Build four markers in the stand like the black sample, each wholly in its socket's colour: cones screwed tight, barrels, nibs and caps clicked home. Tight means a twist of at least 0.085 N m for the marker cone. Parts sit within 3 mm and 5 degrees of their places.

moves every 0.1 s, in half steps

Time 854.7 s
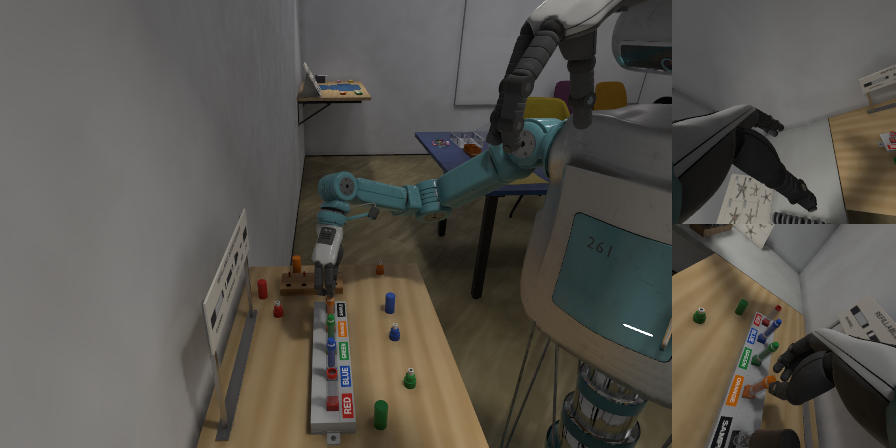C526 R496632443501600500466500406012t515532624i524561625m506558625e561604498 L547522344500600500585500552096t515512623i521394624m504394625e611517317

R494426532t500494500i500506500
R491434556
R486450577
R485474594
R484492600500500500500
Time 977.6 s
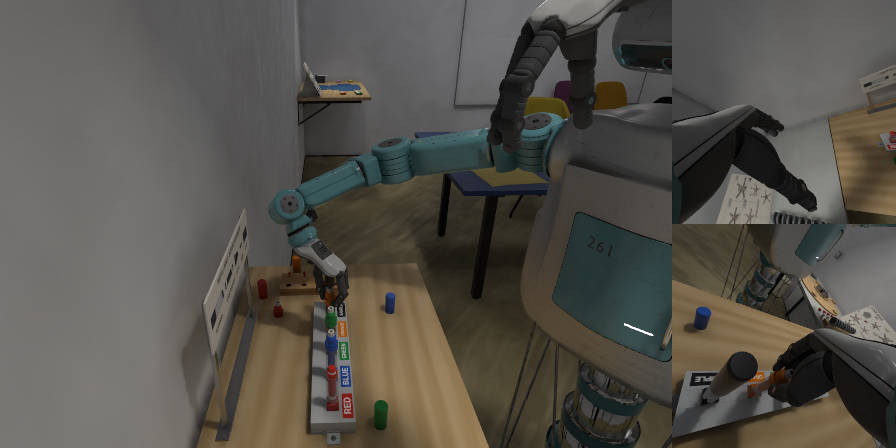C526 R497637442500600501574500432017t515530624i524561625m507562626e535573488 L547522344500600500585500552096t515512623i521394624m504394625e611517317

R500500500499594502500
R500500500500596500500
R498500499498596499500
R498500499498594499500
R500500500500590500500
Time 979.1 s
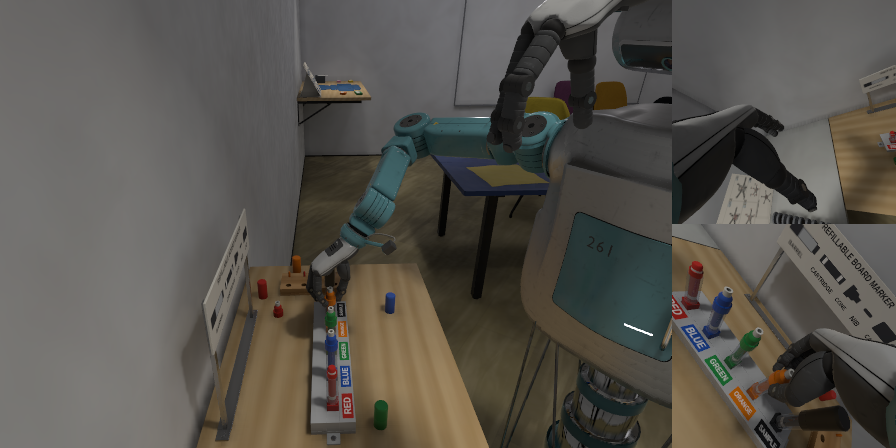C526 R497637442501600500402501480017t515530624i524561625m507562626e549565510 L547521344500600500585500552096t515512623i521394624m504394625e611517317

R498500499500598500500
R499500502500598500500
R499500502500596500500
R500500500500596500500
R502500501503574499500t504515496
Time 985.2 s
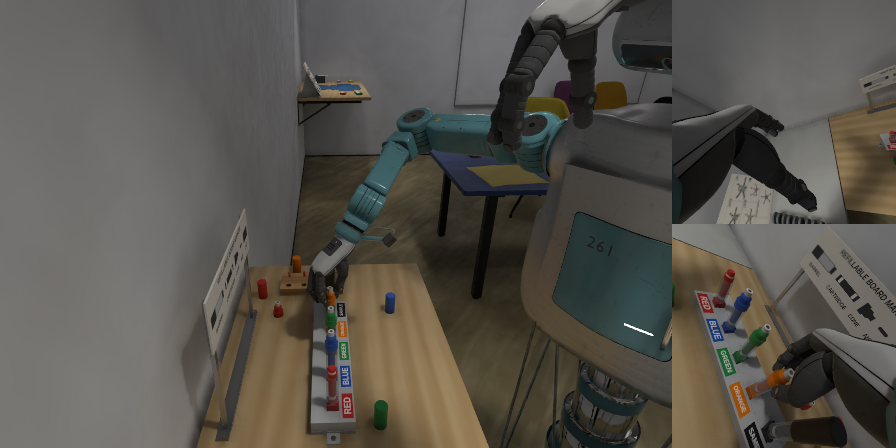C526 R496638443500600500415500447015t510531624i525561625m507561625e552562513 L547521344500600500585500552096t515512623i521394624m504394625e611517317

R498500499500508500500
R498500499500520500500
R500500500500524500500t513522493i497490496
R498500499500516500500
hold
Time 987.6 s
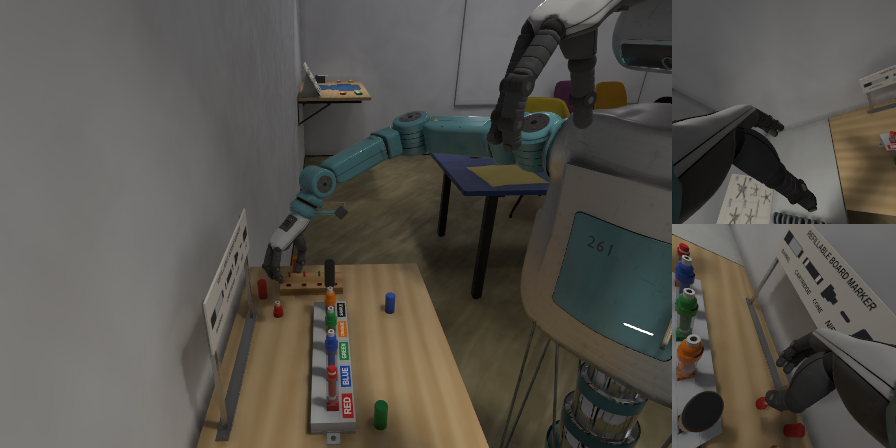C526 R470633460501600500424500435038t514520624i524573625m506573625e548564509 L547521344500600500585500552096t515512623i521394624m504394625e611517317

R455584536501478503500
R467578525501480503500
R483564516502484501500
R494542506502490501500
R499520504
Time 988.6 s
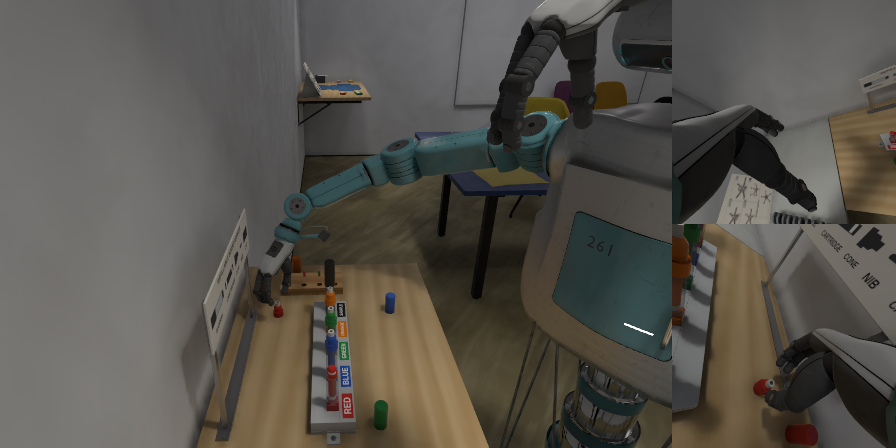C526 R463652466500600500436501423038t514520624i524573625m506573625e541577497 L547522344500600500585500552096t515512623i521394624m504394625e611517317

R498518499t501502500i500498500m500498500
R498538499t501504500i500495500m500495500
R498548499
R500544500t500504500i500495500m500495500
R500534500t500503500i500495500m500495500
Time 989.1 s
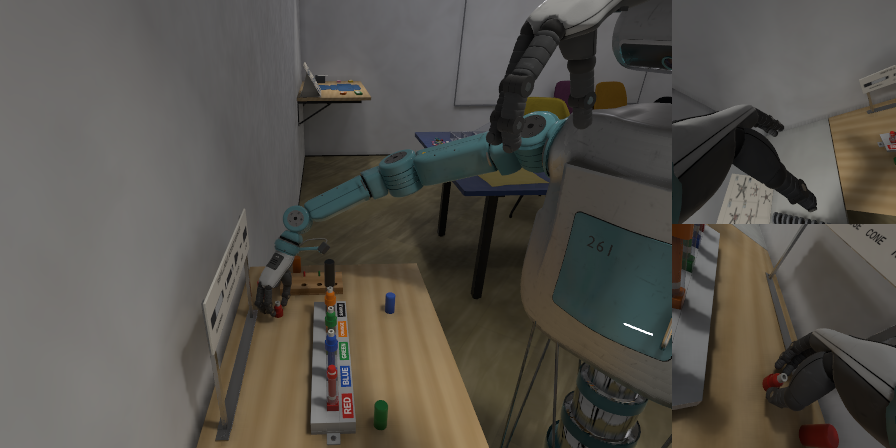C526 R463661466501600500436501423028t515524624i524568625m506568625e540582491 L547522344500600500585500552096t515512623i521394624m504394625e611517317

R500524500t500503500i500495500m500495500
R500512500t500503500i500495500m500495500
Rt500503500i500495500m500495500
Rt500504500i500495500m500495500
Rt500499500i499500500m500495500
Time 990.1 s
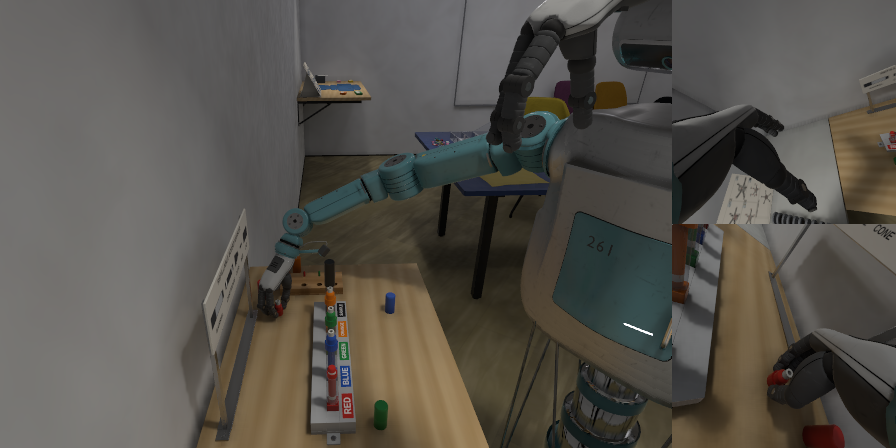C526 R463661465500600500438500422019t515528624i524562626m506561625e540584490 L547522344500600500585500552096t515512623i521394624m504394625e611517317

R508450480500478500500i499496499m500497499e497468522
R515442465500470500500t501507499e496464520
R521442452498464499500
R525444445498462499500
R527450439500462500500t500508498i500495498m500497498
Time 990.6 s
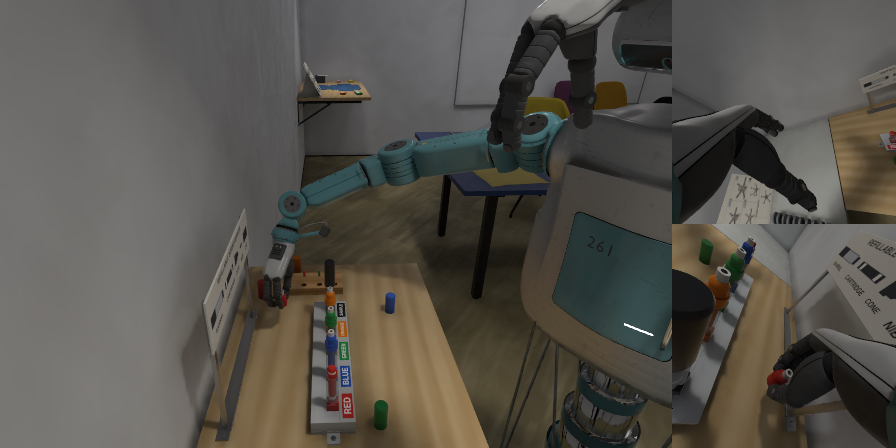C526 R468647454500600500463500407018t516528624i524562626m506560625e539576494 L547521344500600500585500552096t515512623i521394624m504394625e611517317

R528454437500464500500
R528460436500464500500
R529462434498462499500i499496499
R532462432499462497500t501509498m500496499
R532464432501464498500
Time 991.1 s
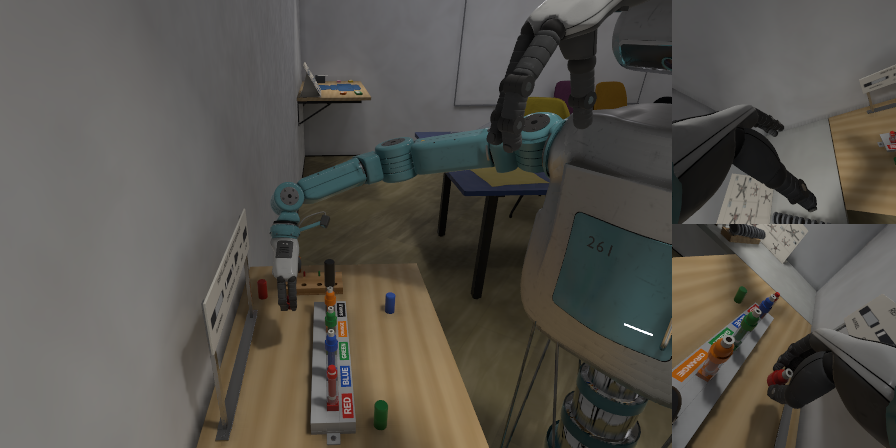C526 R476636437500600500497500400018t515528624i524561625m506561625e536574491 L547522344500600500585500552096t515512623i521394624m504394625e611517317

R532468432500464500500i499495499e482488471
R532470430500462500500
R530470430500462500500
R531472428501464498500t501509498
R533476428501464498500
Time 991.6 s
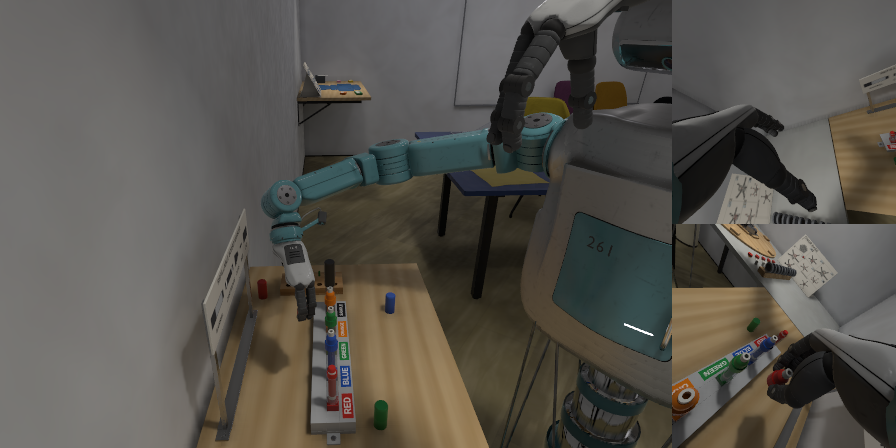C526 R484628418500600501530500405018t515528624i524561626m506560625e532572481 L547522344500600500585500552096t515512623i521394624m504394625e611517317

R533478428498462499500
R533480428498462499500
R533484427500464500500
R534490425500464500500
R533496427500464500500e490494424
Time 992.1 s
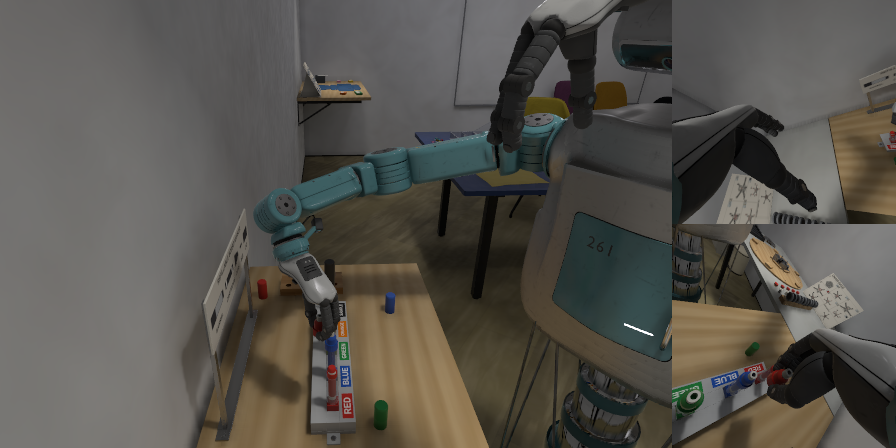C526 R493624399500600500561500421018t516528624i524561626m506560625e528572465 L547521344500600500585500552096t515512623i521394624m504394625e611517317

R530510432500464500500e495494421
R526522443500468500500
R518530464500476500500
R507530485500486500500
R501520498500494500500
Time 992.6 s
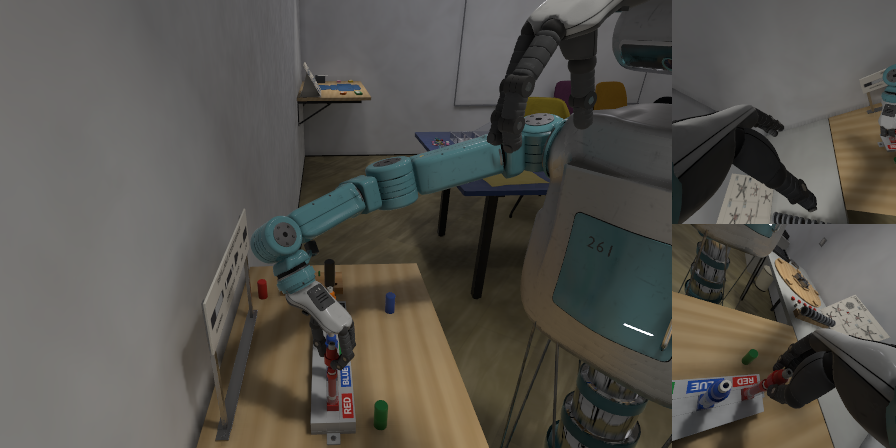C526 R498630389500600500577500436018t516528624i524561626m506560625e528573448 L547522344500600500585500552096t515512623i521394624m504394625e611517317

R500508500
hold
hold
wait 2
Re503512497
Re506522495
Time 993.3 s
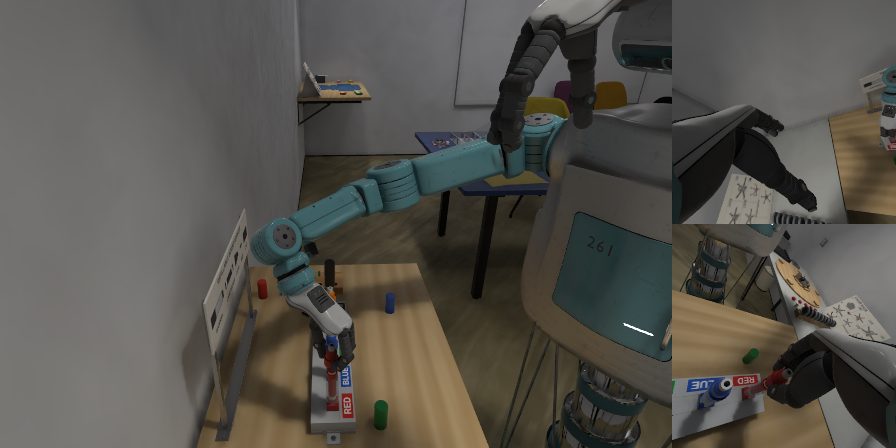C526 R498630389500600500577500436018t516528624i524561626m506560625e528574447 L547521344500600500585500552096t515512623i521394624m504394625e611517317

Re508524494
Re506522494
Re507520492
hold
hold
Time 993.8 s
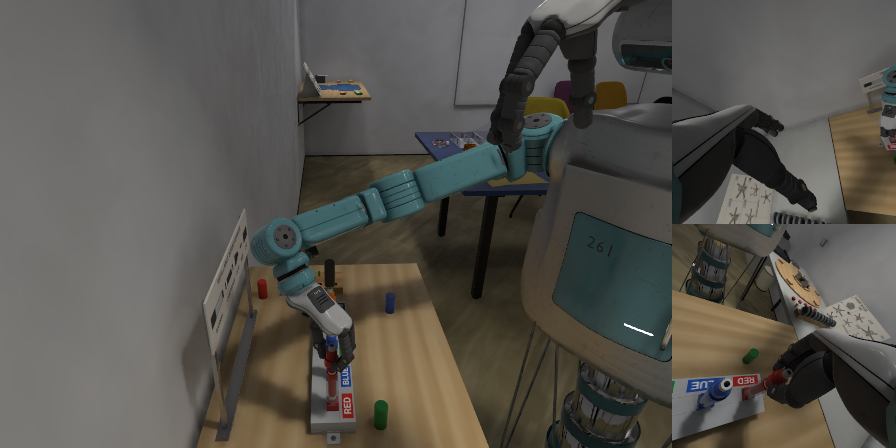C526 R498630389500600500577500436018t516528624i524561626m506560625e530579446 L547521344500600500585500552096t515512623i521394624m504394625e611517317

hold
R498504499504500495500
R499508497505500491500
R501514496502500492500
R501518498
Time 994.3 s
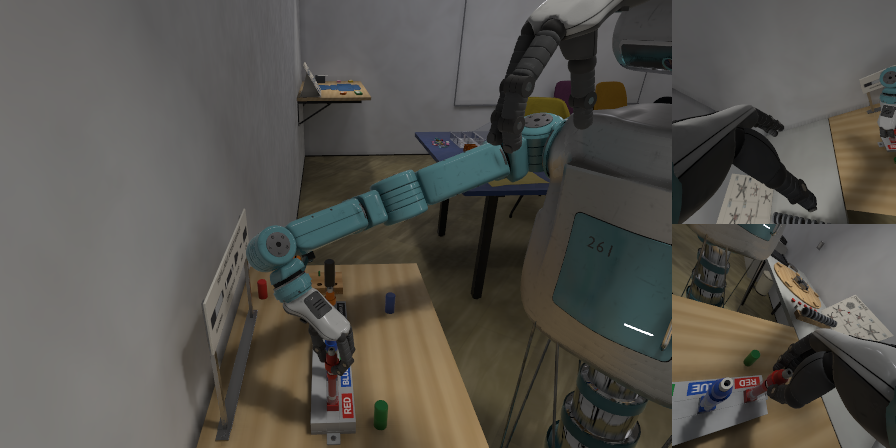C526 R498633388505600502577497436018t516528624i524561626m506560625e531578441 L547522344500600500585500552096t515512623i521394624m504394625e611517317

R500518500
R500516500502500501500i499494498m500497499
R500514500
R501510498501500503500
hold
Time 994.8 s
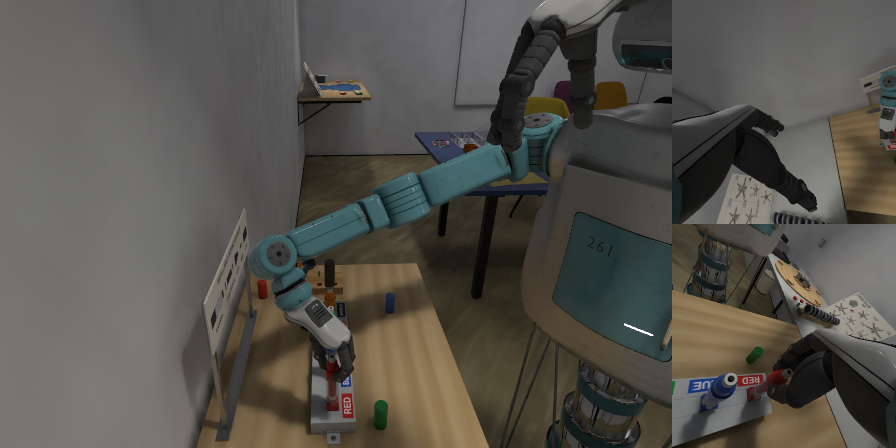C526 R498636388504600503577499436018t516528624i524561625m506560625e532579439 L547522344500600500585500552096t515512623i521394624m504394625e611517317

hold
hold
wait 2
R497502501500530500500t501511497i499494498m500496499
R498502499500562500500t502513496i498493497m500495498
R499502504500580500500
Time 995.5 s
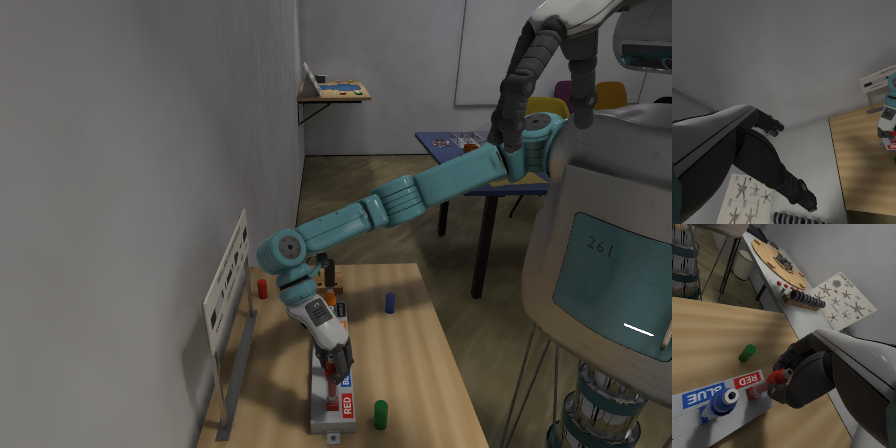C526 R498636388504600502556499417017t515529624i524561625m507561625e531583448 L547522344500600500585500552096t515512623i521394624m504394625e611517317

R499502502498592499500
R500502500498600499500i499492498
R500502500498602499500
R502502501498600499500e527526567
R502502501498600499500e531536541
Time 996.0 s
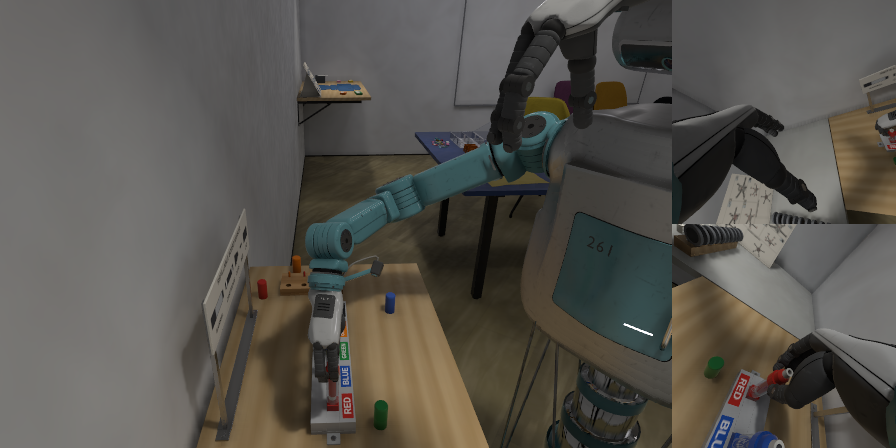C526 R498636388504600498471499404017t516529624i524561625m507560625e537591473 L547522344500600500585500552096t515512623i521394624m504394625e611517317

R500502500498602499500
R500502500499602502500
R500502500499604502500
R500502500499606502500
R500500500500606500500
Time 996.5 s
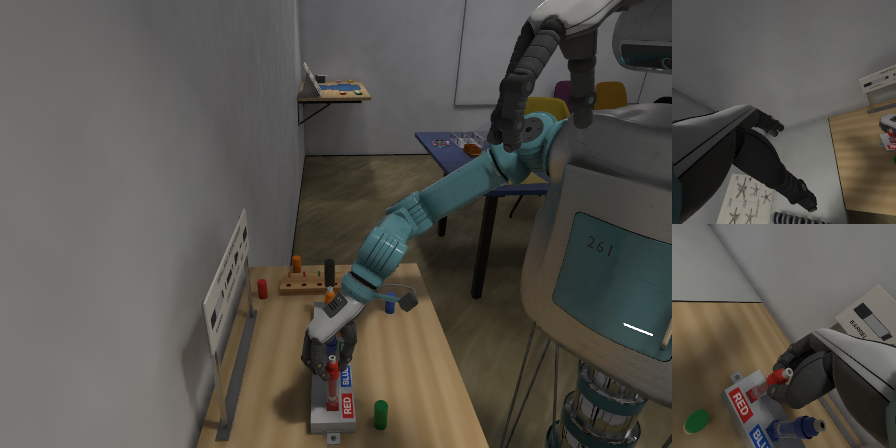C526 R498636388500600495406499467017t516528624i524561625m507560625e543601470 L547521344500600500585500552096t515512623i521394624m504394625e611517317

R500502500500606500500
R500502500500606500500
R502500501502606501500
R503500499502596501500
R503500499502560501500
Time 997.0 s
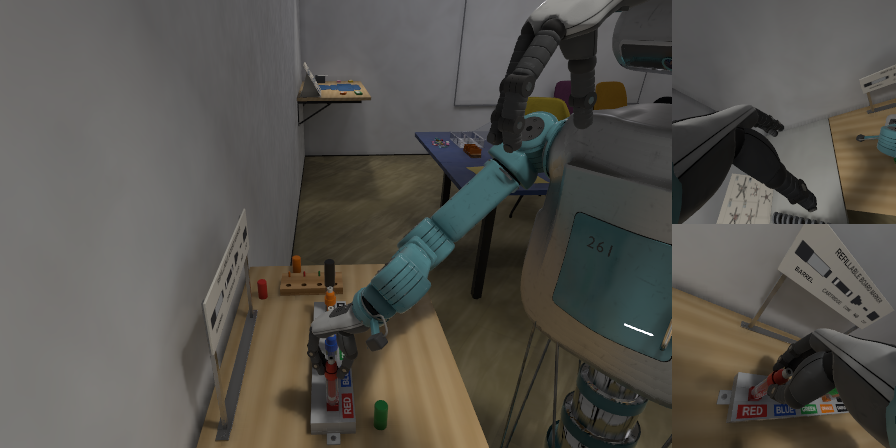C526 R498636388496600496415499552017t516528624i524561625m507560625e547607445 L547522344500600500585500552096t515512623i521394624m504394625e611517317

hold
hold
hold
R500500500500498500500t501509498i499495498m499497499
R500500500500494500500t500503500i500498500m500499500
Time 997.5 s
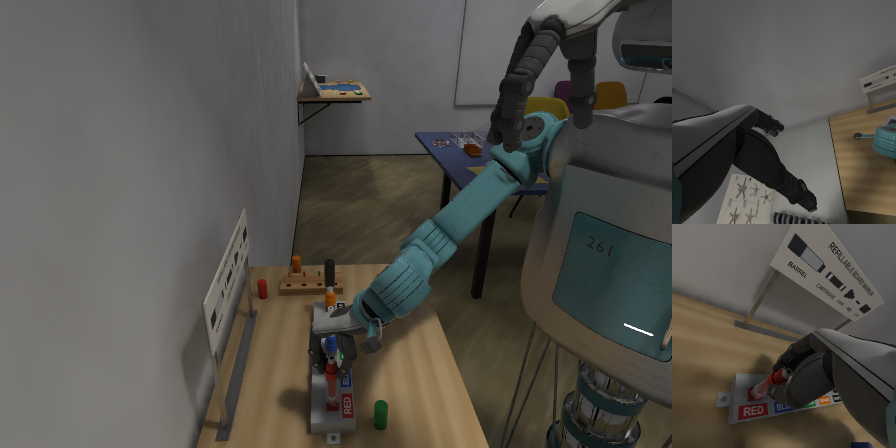C526 R498636389496600496416499555018t516528624i524561625m506560625e548606442 L547521344500600500585500552096t515512623i521394624m504394625e611517317

R498500499504486495500t500499500i500501500m500501500
R498500499509472492500t500499500i500501500m501502500
R496500499506440495500t500498500i500502500m500502500e483492553
R498500499503408499500t500498500i500503500m500503500
R499500502500394500500t500494500i500508500m500508500
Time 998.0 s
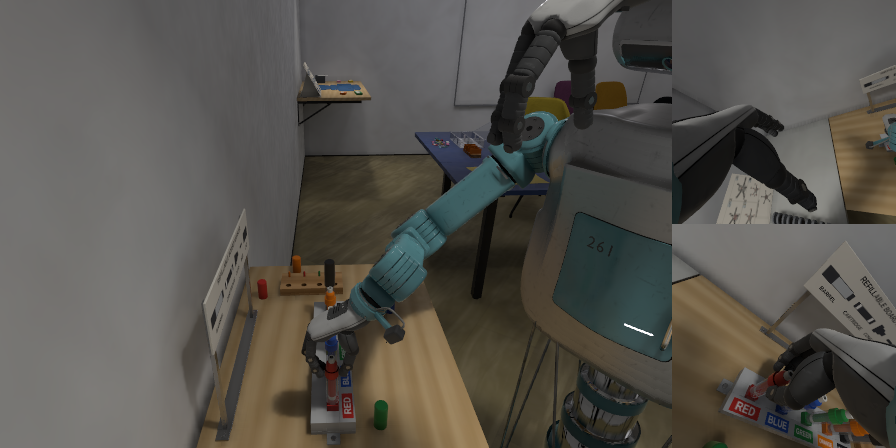C526 R497636388500600501400500506024t516525624i524564626m507564625e545605452 L547521344500600500585500552096t515512623i521394624m504394625e611517317

R502500501500390500500t499493500m500508500
R501500498498388499500t499497500
R501500498499388497500t499501500
R500498500498392499500
R500498500498394499500t500502500
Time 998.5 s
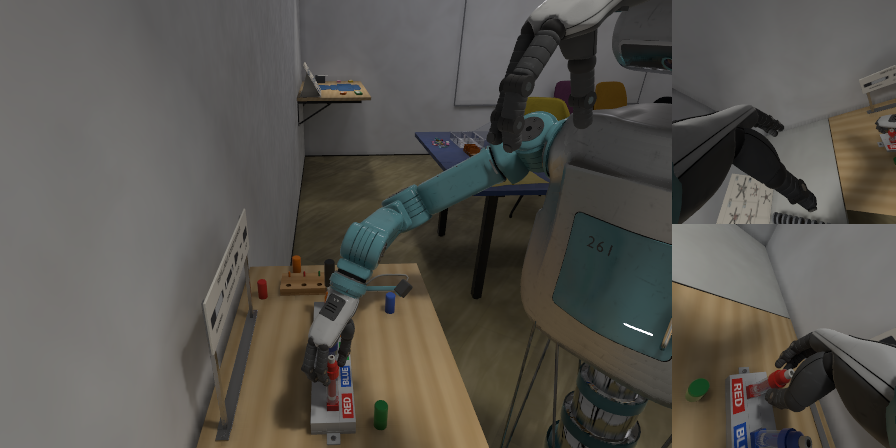C526 R498636388500600501441501420034t515522624i524570626m507571625e541598473 L547521344500600500585500552096t515512623i521394624m504394625e611517317

R500498500498396499500e472454508
R498498499498400499500
R498498499498398499500
R501498498498394499500
R501498498500390500500
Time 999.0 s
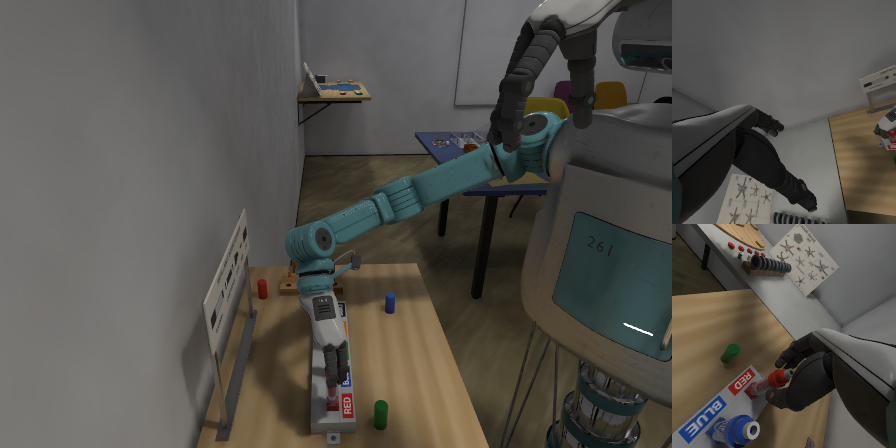C526 R498636388500600500530500405033t515523624i524570626m507571625e535590466 L547521344500600500585500552096t515512623i521394624m504394625e611517317

R503500499500390500500
R503498499500420500500
R502498501500464500500
hold
hold
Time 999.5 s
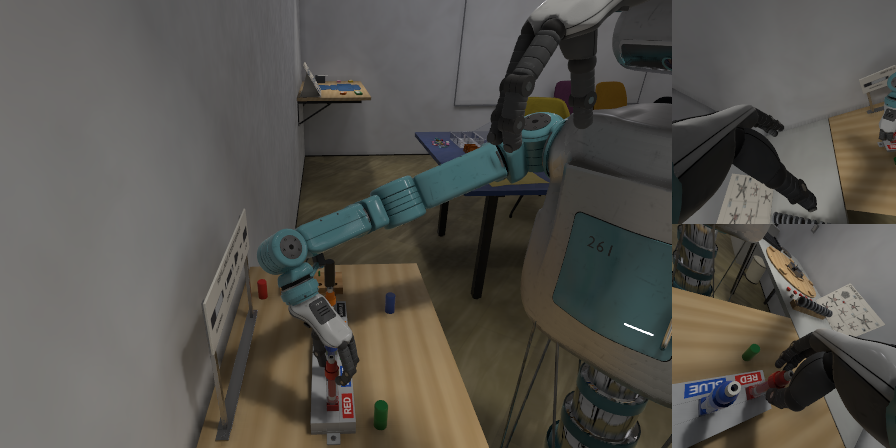C526 R498636388500600500570500428033t515523624i524570626m507571625e532584448 L547521344500600500585500552096t515512623i521394624m504394625e611517317

hold
hold
hold
R498502499
hold
hold
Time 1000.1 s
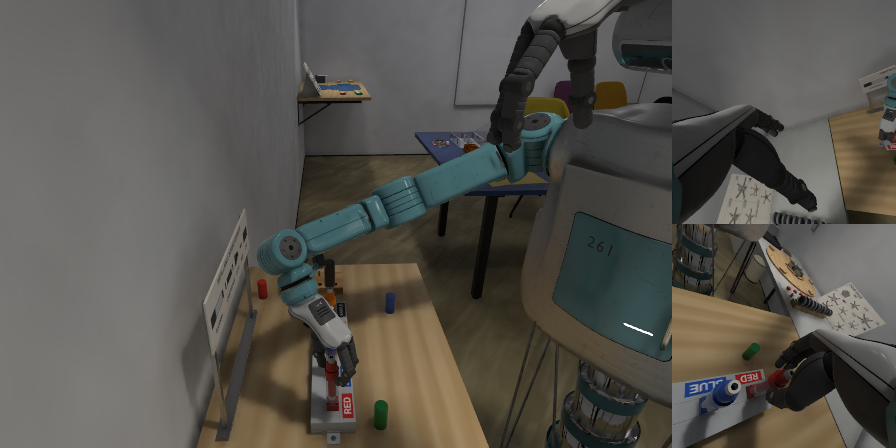C526 R498636388500600500569500428033t515523624i524570626m507571625e532584448 L547521344500600500585500552096t515512623i521394624m504394625e611517317

hold
R500498500500502500500i500498500m500499500
R499498497500504500500t500504500i500494500m500495500
R498500499500506500500
R500500500500506500500t500504500i499494500m500495500
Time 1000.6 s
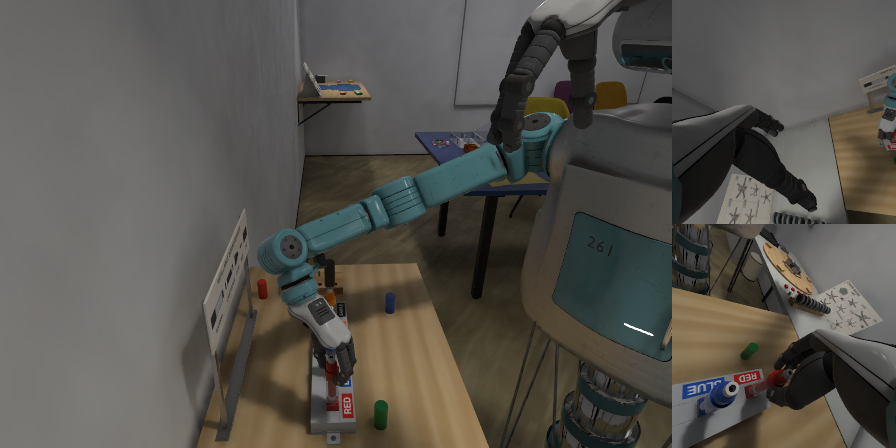C526 R498636388500600500567500426025t515526624i524565626m507567625e532584448 L547522344500600500585500552096t515512623i521394624m504394625e611517317

R502500501500506500500t500504500i499494500m500495500
R500500500500506500500t500504500i500494500m500495500
R500502500500506500500t500499500i500494500m500495500
R500502500500504500500i500499499m500495500
R500500500500504500500m500494500
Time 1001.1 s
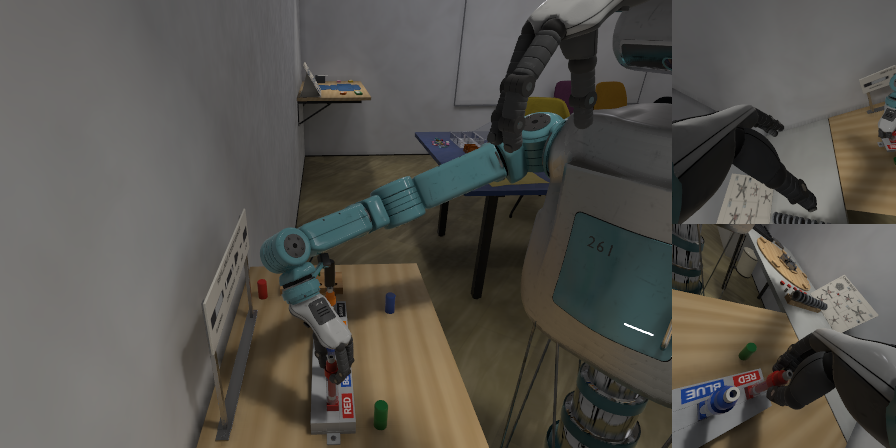C526 R498636388500600500564500423021t515525624i524561626m507560626e532585450 L548521344500600500585500552096t515512623i521394624m504394625e611517317

R499500502500512500500m500497500
R497502501500550500500t501507499i499494499m500498499
R497502501500588500500t501512497i499492498m499497497
R499500502500604500500t501514497i499491498m499496497e520524603
R502500501498606499500t502515497m499494497e524522583
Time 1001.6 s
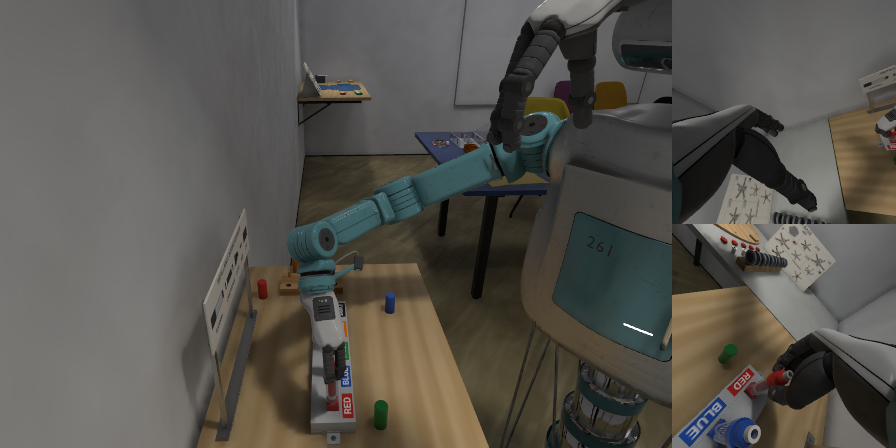C526 R498636388500600501507501400017t514527624i524560625m506559625e535590466 L547522344500600500585500552096t515512623i521394624m504394625e611517317

R503500499498606499500t503515496i498491497e536542551
R501500498497606501500e537550524
R500500500499608502500
R498500499500610500500
R498500499500612500500
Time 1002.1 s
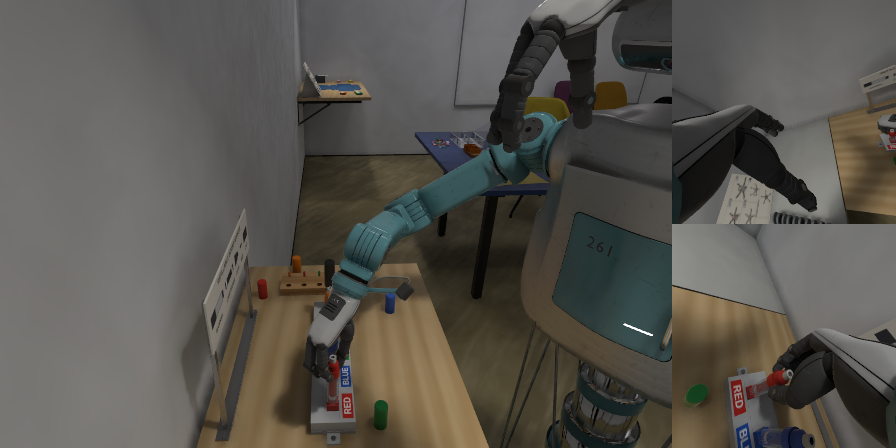C526 R498636388501600500421501439017t514527624i524559625m506559625e542600471 L547521344500600500585500552096t515512623i521394624m504394625e611517317

R500500500499612502500
R500500500499612502500
R500500500500612500500
R502500501503612499500
R502500501503608499500
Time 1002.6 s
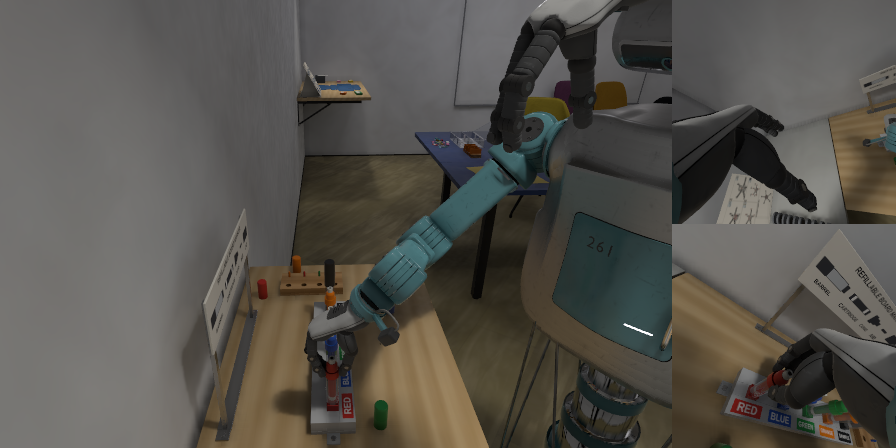C526 R497637389500600499406501535017t514528624i524559625m506559625e547608449 L547521344500600500585500552096t515512623i521394624m504394625e611517317

R504500499502574501500
R504500499502532501500
hold
hold
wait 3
R502498501
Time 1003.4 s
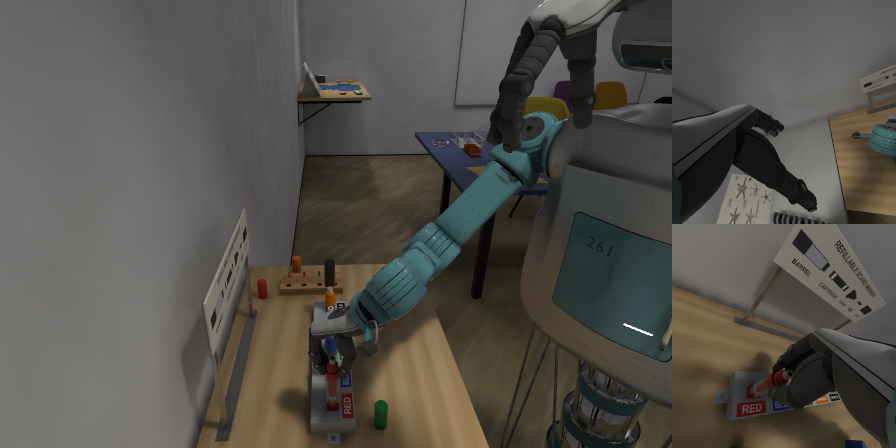C526 R498636389500600500417500555017t514528624i524560626m506559625e549607439 L547522344500600500585500552096t515512623i521394624m504394625e611517317

hold
Rt504514497i498490497
hold
hold
R501498498500498500500t502508498i499494498m500497499
R501498498500494500500t500501500i500499500m500499500
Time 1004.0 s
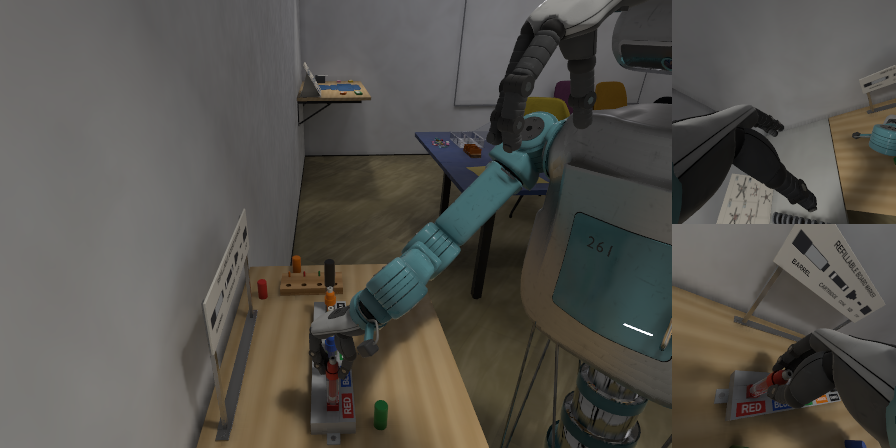C526 R498636389500600500416500555017t515527624i524560626m506559625e549607439 L547522344500600500585500552096t515512623i521394624m504394625e611517317

R498500499500486500500t499499500i500501500m500501500
R497500501500472500500t500499500i500501500m500502500
R498500499500440500500t500498499i500502499m500503499e487500561
R498500499500410500500i500503500m500503500
R499500502501394498500t500493500i500510500m500510500
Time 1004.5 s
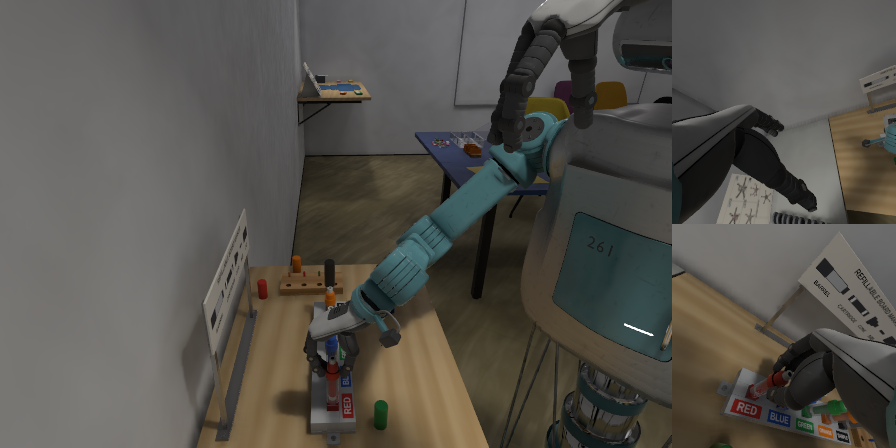C526 R498636388500600500401500516023t515524624i524562626m506562625e547607451 L547521344500600500585500552096t515512623i521394624m504394625e611517317

R500500500501390498500t500495500
R501500498500388500500t500498500
R501500498498388499500t500502500i500502499
R502498501498390499500
R500498500498392499500
